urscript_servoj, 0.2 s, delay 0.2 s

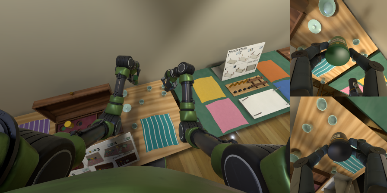R joints -2 19 92 33 -87 128, 614 -145 241, 1 1 -100, -51 -86 -1, 41, tips 0 -28 145, 12 30 147, -12 29 146. L joints -9 22 94 14 -78 161, 642 106 276, 1 0 -100, 87 -50 1, 41, tips 0 28 145, 12 -29 146, -12 -29 146. Torso joints 775. Base. Head 3 60. Camera 102 2 963, 49 3 -87, 5 -100 0
servoj([-0.0299, 0.3383, 1.6046, 0.5794, -1.5174, 2.2310]) # right
rq_move(173) # right
set_thumb([0.000, -0.028, 0.145]) # right
set_index([0.012, 0.030, 0.147]) # right
set_middle([-0.012, 0.029, 0.146]) # right
servoj([-0.1581, 0.3874, 1.6381, 0.2368, -1.3527, 2.8072]) # left
rq_move(173) # left
set_thumb([0.000, 0.028, 0.145]) # left
set_index([0.012, -0.029, 0.146]) # left
set_middle([-0.012, -0.029, 0.146]) # left
set_torso([0.775])
set_base([0.000, 0.000, 0.0000])
set_head([0.0511, 1.0508])

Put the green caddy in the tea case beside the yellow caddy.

servoj([0.0799, 0.3562, 1.7979, 0.6001, -1.7219, 2.3156]) # right
rq_move(203) # right
set_thumb([0.000, -0.018, 0.143]) # right
set_index([0.012, 0.020, 0.145]) # right
set_middle([-0.012, 0.020, 0.144]) # right
servoj([-0.0419, 0.3822, 1.8699, 0.3160, -1.6114, 2.7606]) # left
rq_move(203) # left
set_thumb([0.000, 0.019, 0.143]) # left
set_index([0.012, -0.020, 0.144]) # left
set_middle([-0.012, -0.021, 0.144]) # left
set_base([0.000, 0.000, -0.0003])
set_head([0.0523, 1.0503])
